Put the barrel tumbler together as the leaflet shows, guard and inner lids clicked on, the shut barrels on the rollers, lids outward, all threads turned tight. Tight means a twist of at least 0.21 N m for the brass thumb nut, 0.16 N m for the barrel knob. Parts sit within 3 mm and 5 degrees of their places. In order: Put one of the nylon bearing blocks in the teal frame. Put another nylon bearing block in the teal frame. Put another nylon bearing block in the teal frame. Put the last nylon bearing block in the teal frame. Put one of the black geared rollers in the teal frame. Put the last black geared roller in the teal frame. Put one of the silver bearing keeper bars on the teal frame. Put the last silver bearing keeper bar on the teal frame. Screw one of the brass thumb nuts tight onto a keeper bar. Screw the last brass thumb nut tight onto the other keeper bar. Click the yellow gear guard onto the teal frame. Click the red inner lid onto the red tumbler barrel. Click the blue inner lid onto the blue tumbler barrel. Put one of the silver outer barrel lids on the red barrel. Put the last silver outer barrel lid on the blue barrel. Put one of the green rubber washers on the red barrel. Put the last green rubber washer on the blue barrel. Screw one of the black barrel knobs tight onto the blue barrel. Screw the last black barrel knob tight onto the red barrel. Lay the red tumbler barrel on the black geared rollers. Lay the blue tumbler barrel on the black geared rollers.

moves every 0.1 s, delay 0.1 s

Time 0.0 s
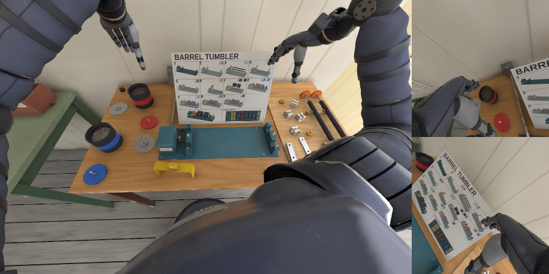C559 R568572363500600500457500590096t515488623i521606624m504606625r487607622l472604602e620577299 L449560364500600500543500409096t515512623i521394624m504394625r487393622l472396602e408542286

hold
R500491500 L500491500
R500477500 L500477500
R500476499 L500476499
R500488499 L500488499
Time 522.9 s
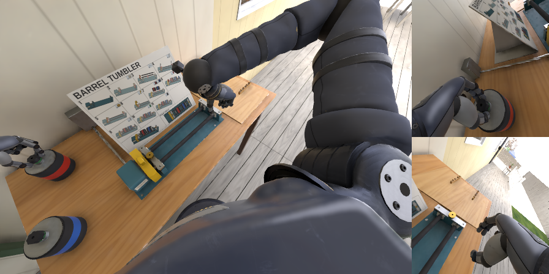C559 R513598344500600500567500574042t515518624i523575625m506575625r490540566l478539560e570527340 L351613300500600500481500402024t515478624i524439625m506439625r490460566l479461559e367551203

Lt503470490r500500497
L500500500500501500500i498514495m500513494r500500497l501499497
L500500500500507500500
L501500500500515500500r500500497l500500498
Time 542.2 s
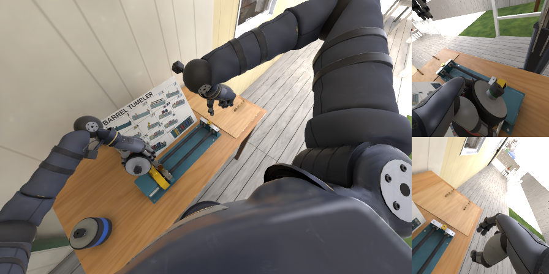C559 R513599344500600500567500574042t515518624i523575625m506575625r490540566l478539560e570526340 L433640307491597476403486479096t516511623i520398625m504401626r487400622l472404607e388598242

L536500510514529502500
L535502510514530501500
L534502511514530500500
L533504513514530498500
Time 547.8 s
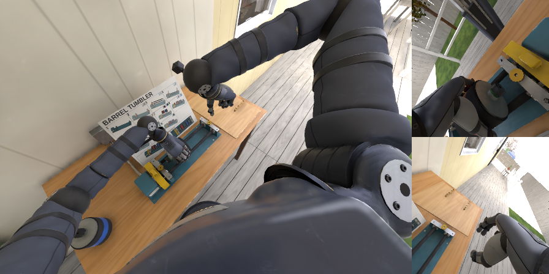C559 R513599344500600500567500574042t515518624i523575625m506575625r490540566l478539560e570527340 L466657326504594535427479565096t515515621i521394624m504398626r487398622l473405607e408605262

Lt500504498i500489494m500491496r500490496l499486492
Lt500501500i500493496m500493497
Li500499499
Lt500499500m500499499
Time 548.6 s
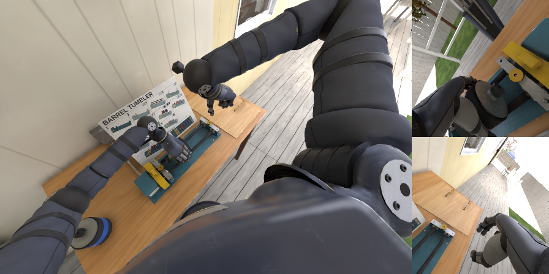C559 R513599344500600500567500574042t515518624i523575625m506575625r490540566l478539560e570526340 L466657326504594534427479565096t515518619i521387620m504388622r487387618l473394601e408605262

L500500500l500498498
hold
L500500500
Ll499497498
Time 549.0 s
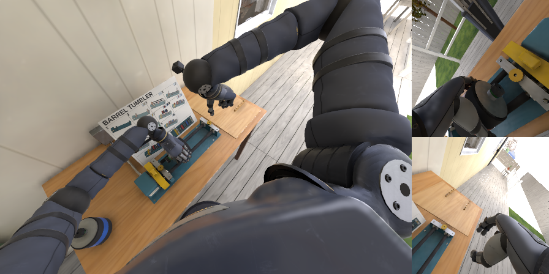C559 R513599344500600500567500574042t515518624i523575625m506575625r490540566l478539560e570526340 L466657326504594534427479565096t515518619i521387620m504388622r487387618l474395602e408605262

hold
L500500500
hold
L500500500
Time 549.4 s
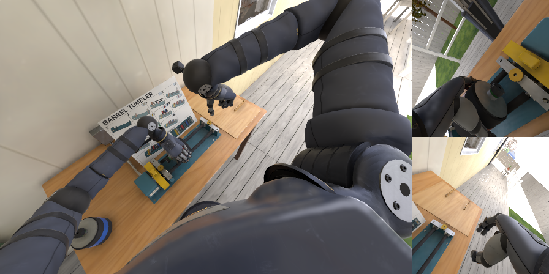C559 R513599344500600500567500574042t515518624i523575625m506575625r490540566l478539560e570526340 L466657326504594534427479565096t515518619i521388620m504388622r487387618l473394601e408605262

hold
L500492500
L500479500
L500469500
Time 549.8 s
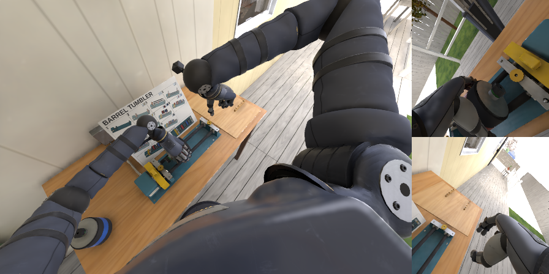C559 R513599344500600500567500574042t515518624i523575625m506575625r490540566l478539560e570526340 L466655326504594534427479565096t515518619i521388620m504388622r487387618l473394601e408604262

L500466500
L497468497498497501500l499497498
L492471491496492503500
L484476484493484504500l499496498
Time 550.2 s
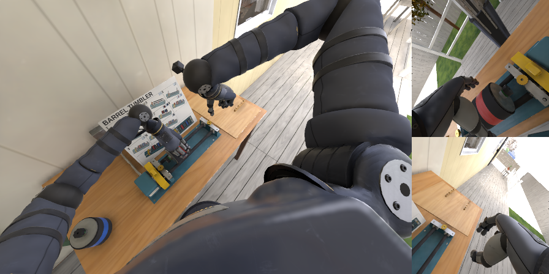C559 R513599344500600500567500574042t515518624i523575625m506575625r490540566l478539560e570526340 L465641325501594533425479563096t515518619i521388620m504388622r487387618l473393601e405600264

L476485476489476505500l499497497
L471493471485472505500l499498498
L469496471484471504500
L469498471484470503500
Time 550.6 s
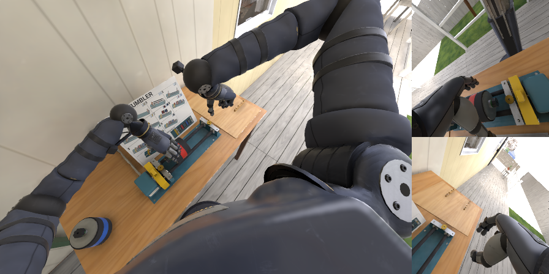C559 R513599344500600500567500574042t515518624i523575625m506575625r490540566l478539560e570526340 L453635314486598513408482535096t515518619i521388620m504388622r487387618l472390598e397599258

L469499471484470502500e478496469
L468499471484471500500
L467500471484471497500
L467502470485470495500
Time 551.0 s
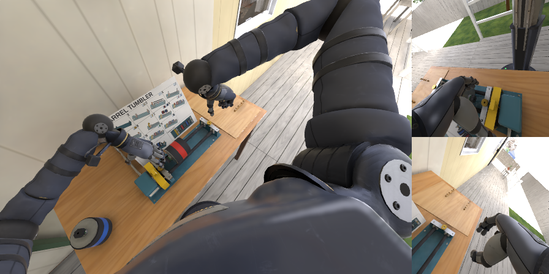C559 R513599344500600500567500574042t515518624i523575625m506575625r490540566l478539560e570527340 L439634300486597482401485496096t515518619i521388620m504388622r487387618l472390598e388598244

L466502470485470494500
L466503470486471493500
L465503470487471492500
L465504469488471491500
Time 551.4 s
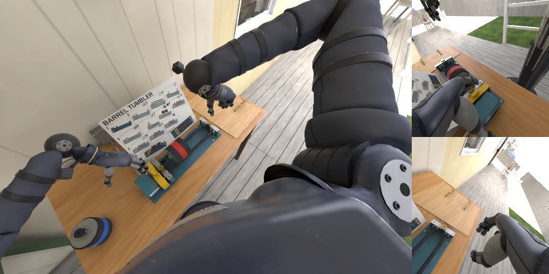C559 R513599344500600500567500574042t515518624i523575625m506575625r490540566l478539560e570527340 L426635286509591460411489455096t515518619i521388620m504388622r487387618l472390598e380595224

L465505468489471489500
L465506467490471487500
L465506467491471487500
L465507466492471486500
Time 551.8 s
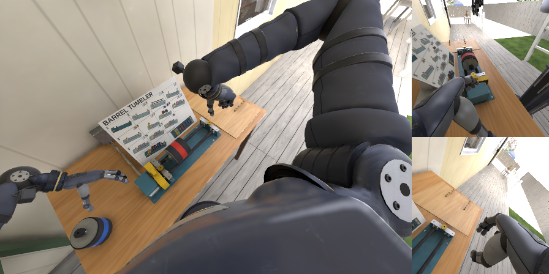C559 R513599344500600500567500574042t515518624i523575625m506575625r490540566l478539560e570527340 L411637272544580458438493422096t515518619i521388620m504388622r487387618l472390598e376585200

L466508466494471485500
L466510465496471485500e498459473
L466511464498471484500e498461482
L471510469499475486500e500476489
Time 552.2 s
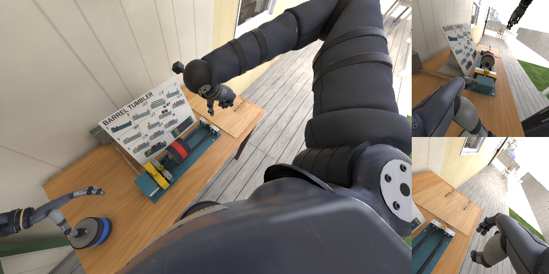C559 R513599344500600500567500574042t515518624i523575625m506575625r490540566l478539560e570527340 L397640257575563479477496403096t515518619i521388620m504388622r487387618l472390598e375568184

L480508480500482490500e504496490
L487507486501487493500e510512484
L488506485501488494500e513517481
L488506483500488493500e515517480
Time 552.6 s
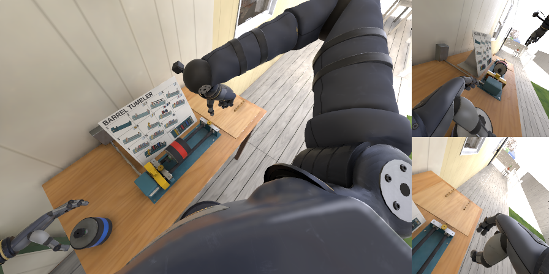C559 R513599344500600500567500574042t515518624i523575625m506575625r490540566l478539560e570527340 L388643249585552502503498400096t515518619i521388620m504388622r487387618l472390598e376564178

L484509480501485491500e521526478
L475516472504478488500e532539474
L471524466505474487500e541552477
L474533467506475488500e543560491
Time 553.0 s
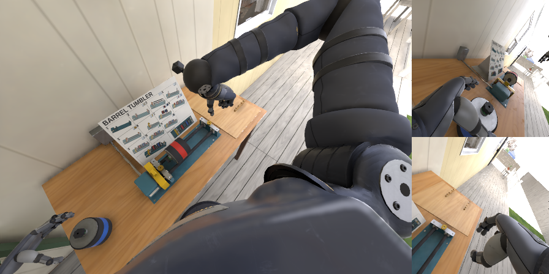C559 R513599344500600500567500574042t515518624i523575625m506575625r490540566l478539560e570526340 L379648240588538529531499405096t515518619i521388620m504388622r487387618l472390598e386576168

L483533477505481491500e533552505
L493523490503490495500e518533510
L498512498501497498500e507516508
L499505501e503508505
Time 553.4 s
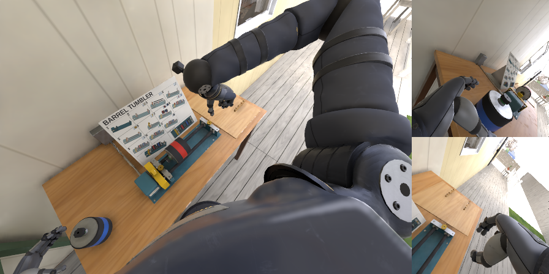C559 R513599344500600500567500574042t515518624i523575625m506575625r490540566l478539560e570527340 L372659232582526551553500415096t515518619i521388620m504388622r487387618l472390598e400597168

L500502501500500500500
L500500500
hold
hold
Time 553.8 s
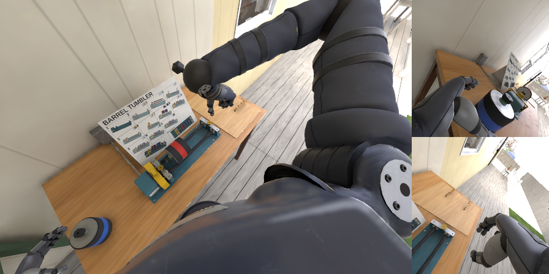C559 R513599344500600500567500574042t515518624i523575625m506575625r490540566l478539560e570526340 L372660232582526551553500415096t515518619i521388620m504388622r487387618l472390598e401599169

hold
hold
L509502506e508505497
L517505512e515510495
L521507514e518512496
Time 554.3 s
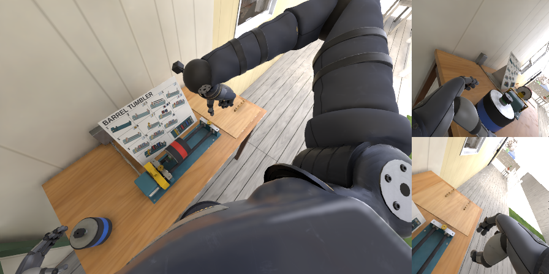C559 R513599344500600500567500574042t515518624i523575625m506575625r490540566l478539560e570526340 L374660233582526551553500415096t515518619i521388620m504388622r487387618l472390598e402600168

L520507514e519512498
L520507514e519513498
L520507513e519512499
L518506511e516509499
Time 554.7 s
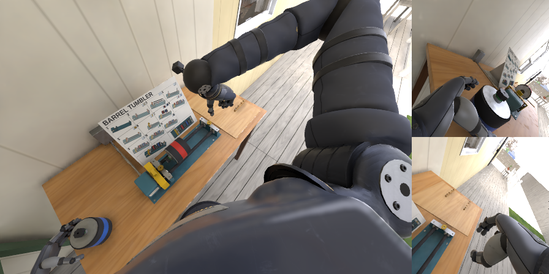C559 R513599344500600500567500574042t515518624i523575625m506575625r490540566l478539560e570527340 L382663239582526551553500415096t515518619i521388620m504388622r487387618l472390598e410605167

L514504509
R500500500 L509502505
L504501502
hold
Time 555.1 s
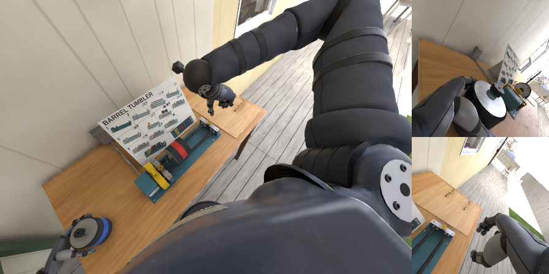C559 R513599344500600500567500574042t515518624i523575625m506575625r490540566l478539560e570527340 L388665243582526551553500415096t515518619i521388620m504388622r487387618l472390598e415608167

hold
L500500500t500497502i500504502m500503502r500504502l500505504
Lt500496503i500505503m500504503r500505503
Li500505503m500504503l500505504
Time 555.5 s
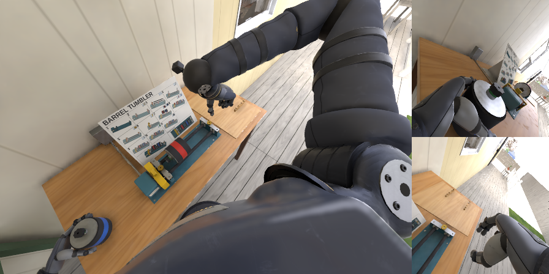C559 R513599344500600500567500574042t515518624i523575625m506575625r490540566l478539560e570526340 L389665243582526551553500415096t515517620i521389621m504389623r487389619l471392600e415608167

Lt500495502i500505502m500505502r500505502l500504503
L500500500t500498501i500501500m500506501r500505501
Lm500505500r500505501l501503502
Lm500505500r500505500
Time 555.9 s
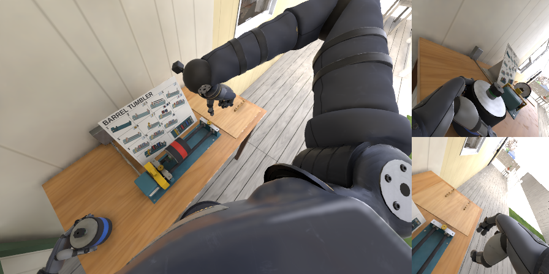C559 R513599344500600500567500574042t515518624i523575625m506575625r490540566l478539560e570526340 L389665243582526551553500415096t515516622i521392623m504396625r488395622l472397603e415608167

Li500499500m500505500r500505500l500502501
Lt500490503i500502501m500502500r500501500
Lt500476506i499509503m500505501r500503501
Lt501464506i499516504m500508501r500505501
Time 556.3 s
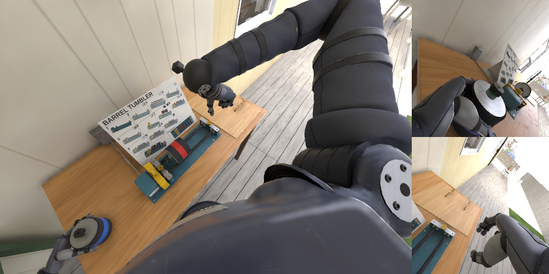C559 R513599344500600500567500574042t515518624i523575625m506575625r490540566l478539560e570526340 L389665243582526551553500415096t515514622i521392623m504398625r488398621l472401605e415608167

Lt501464505i499517504m500511501
Lm500512501r500506501
Lr500507501
L500500502t500468503
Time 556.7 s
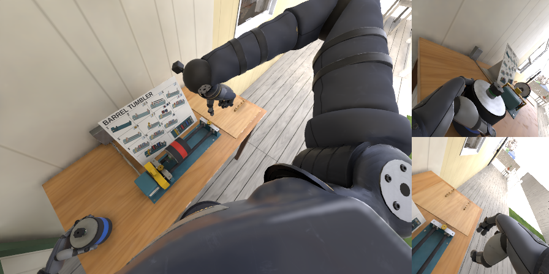C559 R513598344500600500567500574042t515518624i523575625m506575625r490540566l478539560e570526340 L389665243582526551553500415096t515509624i521395624m504398625r487398622l472401605e415608167

hold
hold
L500486502
L500471501
L500455500m501513500r502509502
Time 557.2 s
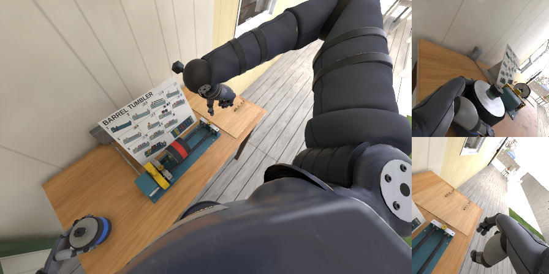C559 R513599344500600500567500574042t515518624i523575625m506575625r490540566l478539560e570526340 L389662243582526551553500415096t512509624i520395624m503397626r486397621l472400605e416607165

L501445499e507479476
L501441500t504470503l500501500e512484480
L501446500e512488484
L501467500t504470504r501508501l499500500
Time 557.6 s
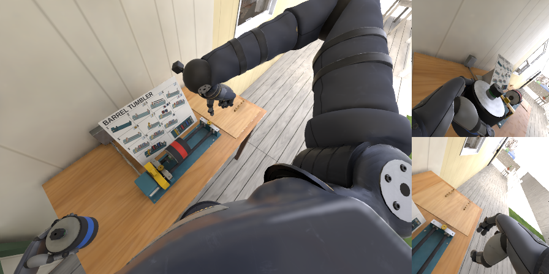C559 R513599344500600500567500574042t515518624i523575625m506575625r490540566l478539560e570526340 L389639243582527551553500415096t513509623i520395624m503398625r487398622l472401605e419599156

L500488500
hold
hold
B500500499
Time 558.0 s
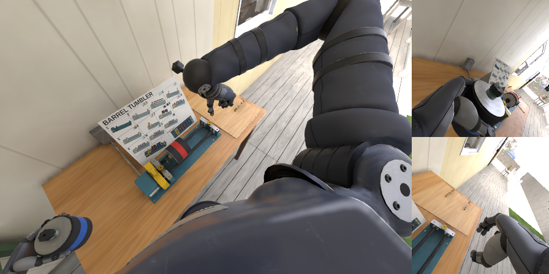C559 R513598344500600500567500574042t515518624i523575625m506575625r490540566l478539560e570526340 L389634243582526551553500415096t514510623i520396624m503398625r486398622l472402606e421597153

B500500490
B500500475
L501498501 B500500458
R503501501 L501498502 B500500445
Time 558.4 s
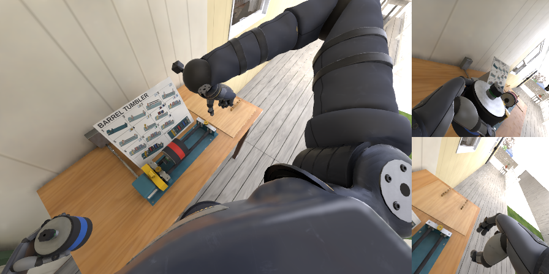C559 R513598344500600500567500574042t515518624i523575625m506575625r490540566l478539560e569526341 L389634243582526551553500415096t514510623i520396624m503398625r486398622l472402606e422597152

L502498502 B500500437
R503500500 B500500434
B500500435
B500500442
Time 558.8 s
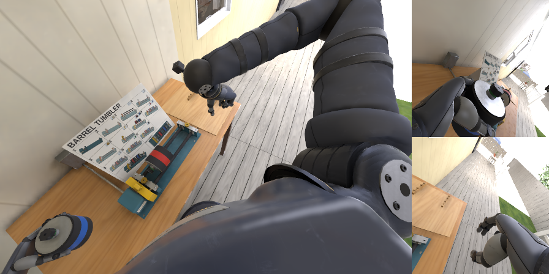C559 R513599344500600499567500574042t515518624i523575625m506575625r490540566l478539560e568526341 L389634244582526551553500415096t514510624i520395624m503398625r486398622l472402605e423597151

B500500453
Lt502470504i501513503r502508501l498499500 B500500468
R499500499 B500500485
L499498498
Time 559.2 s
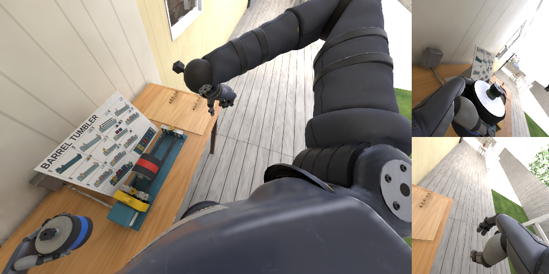C559 R513599344500600500567500574042t515518624i523575625m506575625r490540566l478539560e570526340 L389634244582526551553500415096t513510623i521396624m503398625r486398622l471401605e421597153

Ll502501500
hold
R501500500 Lt504470504l501499500
L502498500l500494497
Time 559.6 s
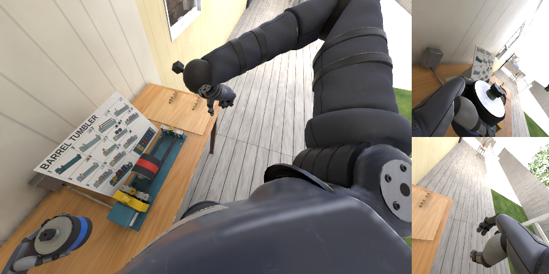C559 R513598344500600500567500574042t515518624i523575625m506575625r490540566l478539560e571526340 L389634243582526551553500415096t513510623i521396624m503398625r487398622l472401605e421597154

hold
hold
Li500512503l500501500
hold
L501497500t504471504r502509502l501500500
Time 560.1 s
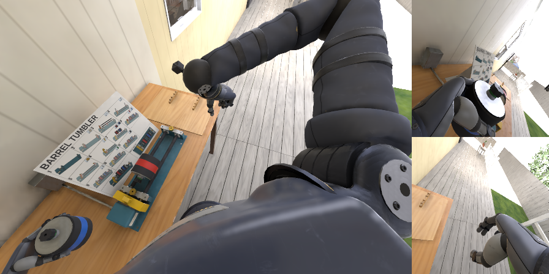C559 R513599344500600500567500574042t515518624i523575625m506575625r490540566l478539560e570527340 L389634243582526551553500415096t513510623i521396624m503398625r487398622l472396603e421597153

L502481503500501498500l500497498e504501499
L504460506499502494500e505501498
L507451512498504489500i499512503r502508501l500502501e498499500
L510453517497506484500l500503502
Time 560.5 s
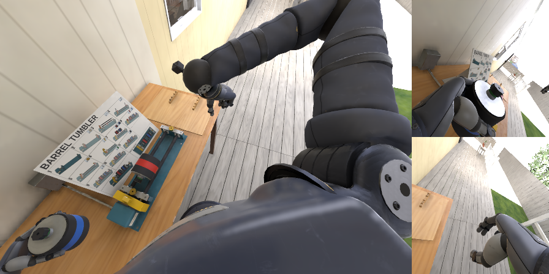C559 R513598344500600500567500574042t515518624i523575625m506575625r490540566l478539560e570526340 L390626245584523550552497414096t514510623i521396624m503398625r487398622l472397603e422597153

L512458524496510480500
L514463529494514476500t503471504m502513501l500502501e465493514
L515469533492517476500e463500524
L517475535490519477500e459498531
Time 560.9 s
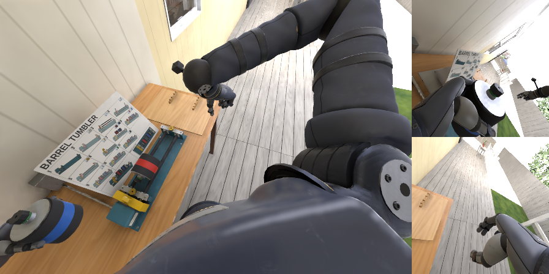C559 R513598344500600500567500574042t515518624i523575625m506575625r490540566l478539560e570526340 L395607254593499536535478409096t514510624i520395624m503398625r487398622l472400605e412594156

L519480536488522480500e456497538
L520483536488524484500i500513503r501509502l499500500e460502546
L519486534487524489500e464502550
L517489532487523493500e469501552
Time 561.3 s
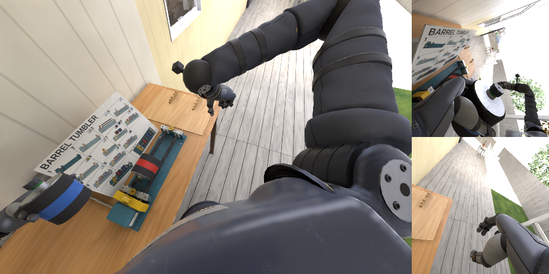C559 R513599344500600500567500574042t515518624i523575625m506575625r490540566l478539560e570527340 L403598268596473505493458410096t514509624i520395624m503397626r487398622l472401605e394595173

L516492531487522498500t503472504l500496498e477505556
L517494532486523503500e483507561
L519495533486523507500
L519495535486524511500t502473504l500501501
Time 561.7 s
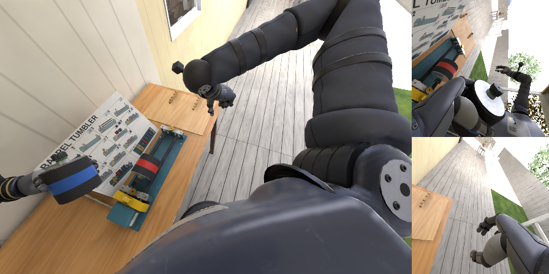C559 R513599344500600500567500574042t515518624i523575625m506575625r490540566l478539560e570527340 L410594281592467477461442429096t514509624i521395624m504397626r486397622l472398603e384597198

L520496535486523515500
L520497534487520520500e492478566
L519499532489517525500l500498499e490464559
L517500530491515527500e493458555
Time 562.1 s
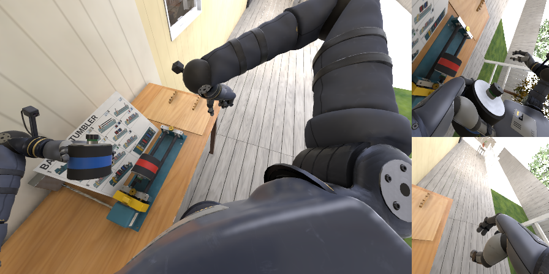C559 R513599344500600500567500574042t515518624i523575625m506575625r490540566l478539560e570526340 L418595295585478452457420459096t514509624i521395623m504397626r487397622l472399604e380594228

L517501528493513528500e499458552
L517503527495509530500t502474503l500501501e502457545
L517504527497506532500e505456540
L516506525499505532500e509456538
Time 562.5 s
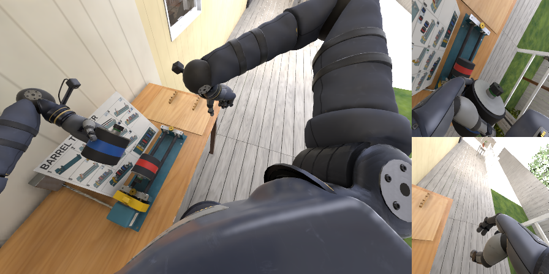C559 R513599344500600500567500574042t515518624i523575625m506575625r490540566l478539560e570527340 L425598307578507437488404476096t515508624i521394623m504396626r487397622l472397603e380576251

L516507524501504532500t500476503m501515500l500499499e514462535
L515509523504501533500e516472529
L515511522506499533500t498476503r501510502l500498499e518479526
L516513521508498532500i500515504l500497498
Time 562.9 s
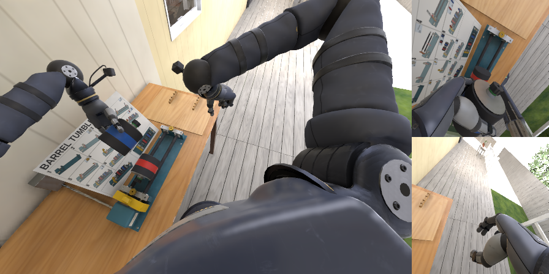C559 R513599344500600500567500574042t515518624i523575625m506575625r490540566l478539560e570526340 L431604318562542434534409474096t516508624i521394623m504396626r487397622l472398603e385560266

L516515521509497531500
L516518520511496530500r501509502l500502501
L516523518513495529500t497475503l500503502
L516528517515495528500
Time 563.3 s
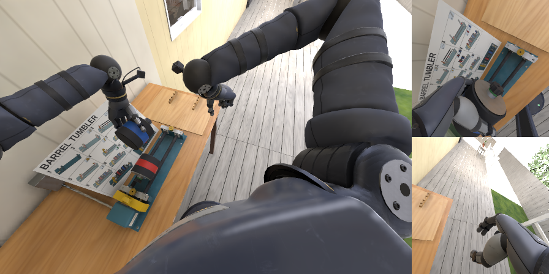C559 R513599344500600500567500574042t515518624i523575625m506575625r490540566l478539560e570526340 L437613328537574444572439467096t516508624i521394623m505397626r488397622l473398603e395555277

L515534516515495527500r501508502l500502501
L513540514514496524500e535514521
L511544512513496520500e534519517
L508547508510497515500e530525511
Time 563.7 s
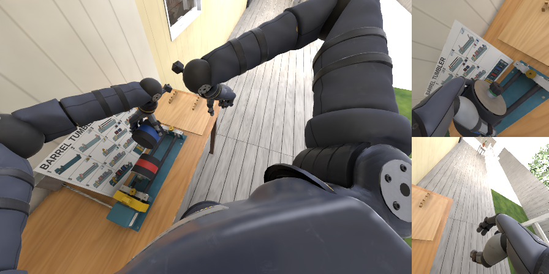C559 R513599344500600500567500574042t515518624i523575625m506575625r490540566l478539560e570526340 L442629336506593464591480463096t516508624i521394624m505397626r488397623l473401605e409558287

L506544504507498509500t496475503r500507501e524526506
L503530502504499505500e516518503
L501514500
L500503500501500501500
